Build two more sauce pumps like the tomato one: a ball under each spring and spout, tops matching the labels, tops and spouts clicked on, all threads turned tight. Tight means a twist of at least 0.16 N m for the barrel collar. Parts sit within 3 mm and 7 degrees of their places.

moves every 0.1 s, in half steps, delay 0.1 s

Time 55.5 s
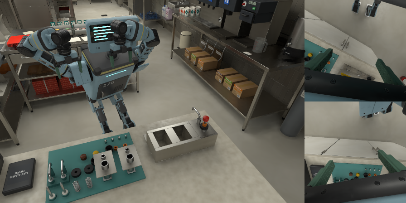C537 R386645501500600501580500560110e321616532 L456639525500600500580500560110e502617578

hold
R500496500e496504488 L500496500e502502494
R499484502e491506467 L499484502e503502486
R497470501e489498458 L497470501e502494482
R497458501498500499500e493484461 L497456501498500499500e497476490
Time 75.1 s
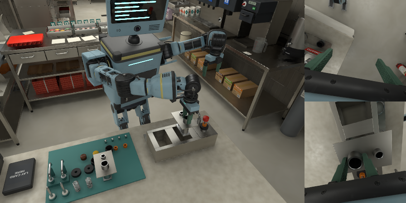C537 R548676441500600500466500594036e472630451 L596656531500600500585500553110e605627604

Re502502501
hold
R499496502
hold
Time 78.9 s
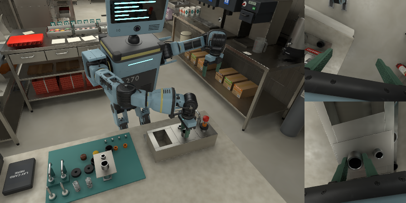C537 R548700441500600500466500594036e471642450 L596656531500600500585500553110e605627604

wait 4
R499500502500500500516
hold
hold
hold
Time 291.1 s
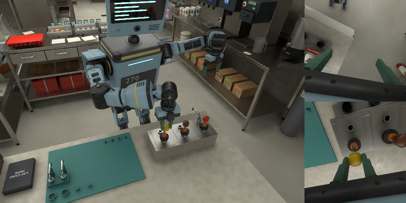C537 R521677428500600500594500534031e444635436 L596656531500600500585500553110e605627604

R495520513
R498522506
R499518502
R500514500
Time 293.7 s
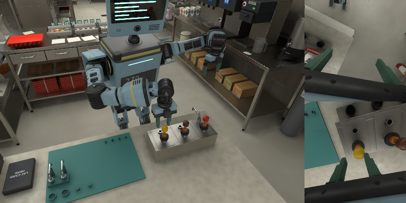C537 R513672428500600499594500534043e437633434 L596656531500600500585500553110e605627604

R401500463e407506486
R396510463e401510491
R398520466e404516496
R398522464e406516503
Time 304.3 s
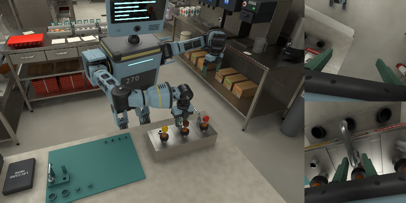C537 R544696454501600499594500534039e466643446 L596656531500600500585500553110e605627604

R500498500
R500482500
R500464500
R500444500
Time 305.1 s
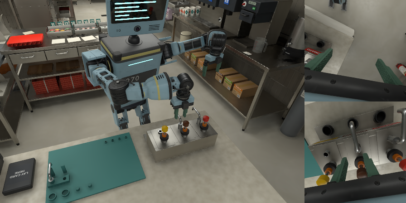C537 R538676451501600499594500534039e462633443 L596656531500600500585500553110e605627604

R408472459
R403490455
R402498454e404502466
R401504456e401504473
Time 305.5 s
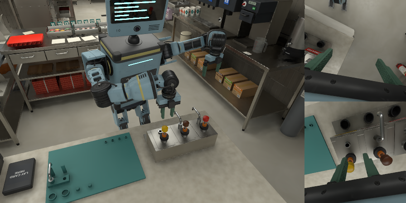C537 R518672442501600499594500534039e442633435 L596656531500600500585500553110e605627604

R401506456e403508480
R402510454e403512487
R402516454e403514493
R402516454
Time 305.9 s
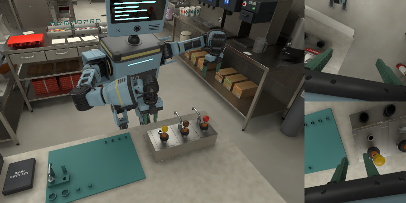C537 R496674432501600499594500534039e420635432 L596656531500600500585500553110e605627604

R401514456
R403518457
R403520455
R403520455
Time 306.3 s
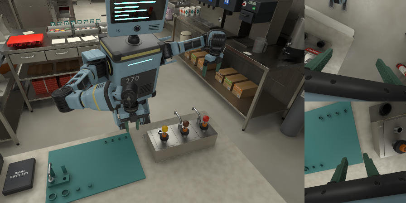C537 R474678422501600499594500534039e399638434 L596656531500600500585500553110e605627604

R403520455
R403522455e424504528
R403524457e429502532
R403524457
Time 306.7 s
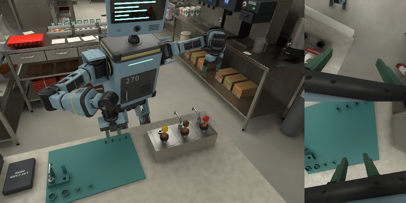C537 R453683412500600500594500534039e382640440 L596656531500600500585500553110e605627604

R405522456
R405528458
R403526455
R403526455
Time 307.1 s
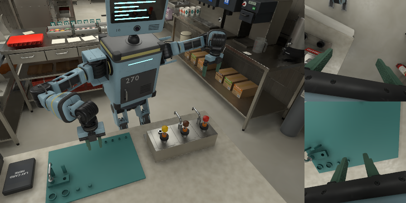C537 R432688402500600500594500534039e370642448 L596656531500600500585500553110e605627604

R405528458
R405528458
R405528456
R405528456
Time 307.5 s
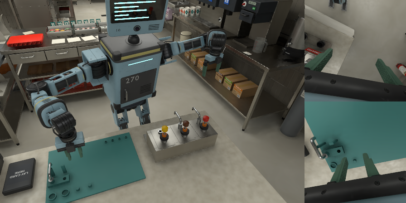C537 R411694392500600500594500534039e363643453 L596656531500600500585500553110e605627604

R407530458
R412530460
R423526464
R444520474
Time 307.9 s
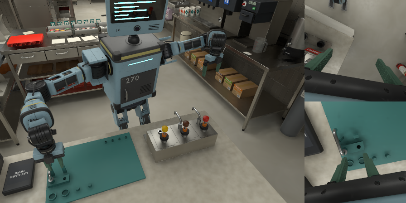C537 R392701383500600500594500534039e361644455 L596656531500600500585500553110e605627604

R466514484
R482510491
R491506495
hold
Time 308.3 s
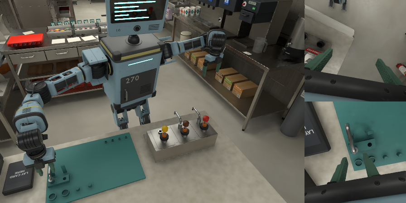C537 R386703381500600500594500534039e362645455 L596656531500600500585500553110e605627604

R500500500
hold
hold
R500524500500498500494
R500550500
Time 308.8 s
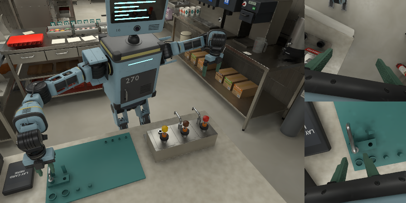C537 R386705381500600500594500534034e362645454 L596656531500600500585500553110e605627604

R500562500e504506495
R498560499
R500548500
R500534500
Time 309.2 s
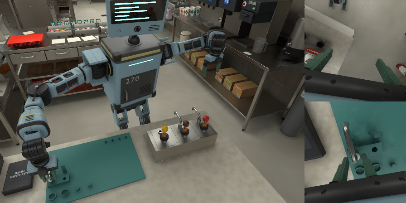C537 R386718381500600500594500535033e363647453 L596656531500600500585500553110e605628603

R500518500
hold
hold
R500500500500500500467
hold
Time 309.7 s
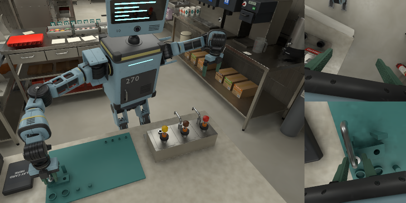C537 R386720381500600500594500535032e363647453 L596656531500600500585500553110e605628603

hold
hold
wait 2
R500476500
R507452505
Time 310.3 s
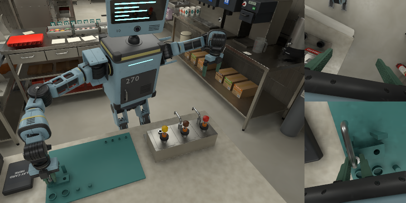C537 R386720381500600500594500535022e363647453 L596656531500600500585500553110e605628603

R536450517
R567464532
R587472541
R595476544
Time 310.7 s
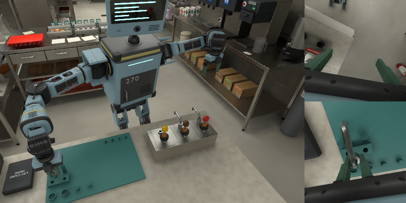C537 R396710386500600499594500535022e361645455 L596656531500600500585500553110e605628603

R595478544
R594478546
R594480546e522494480
R594480546
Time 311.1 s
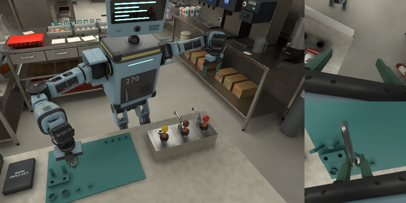C537 R417705396500600499594500535022e364645452 L596656531500600500585500553110e605628603

R597480545
R597482545502500501500
R595482544
R594482546
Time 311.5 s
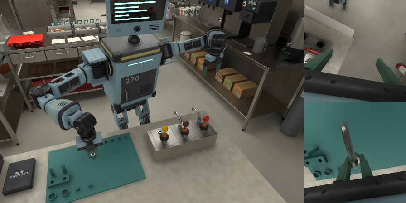C537 R438701406500600500594501535022e373645446 L596656531500600500585500553110e605627603

R594482546
R594482546e563494467
R597482545
R597482545
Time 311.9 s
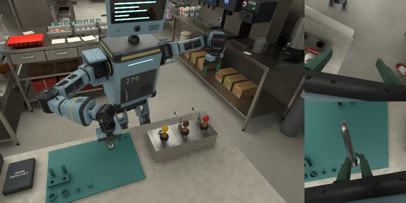C537 R459697416500600499594501534022e387645438 L596656531500600500585500553110e605627604

R594484546
R594482546
R594482546e586490479
R597484545e591488483
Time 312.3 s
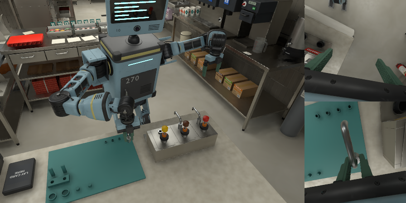C537 R479693427500600500594500535022e405644433 L596656531500600500585500553110e605627604

R597484545e593492490
R594486546e592494497
R587486541e587492501
R576490537e577494504
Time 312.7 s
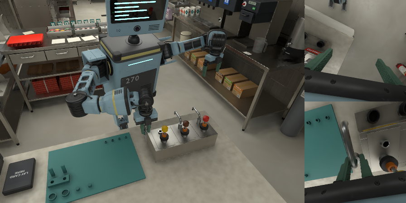C537 R500690437500600500594500535022e426642432 L596656531500600500585500553110e605627604

R556492528
R536496517
R520500509
R509502505
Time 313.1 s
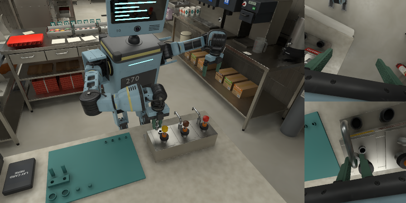C537 R511689442500600500594500535022e435642433 L596656531500600500585500553110e605627604

hold
R500500500
hold
hold
R510508501
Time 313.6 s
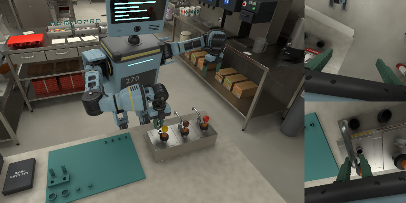C537 R512689443500600500594500535022e435642433 L596656531500600500585500553110e605628604

R520516505
R517524506
R511524504
R504522501
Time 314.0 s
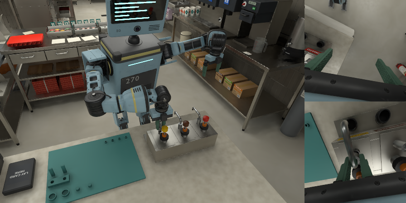C537 R515693444500600500594500535022e439644434 L596656531500600500585500553110e605628604

R500518500
R500516500
R500514500
R500518500
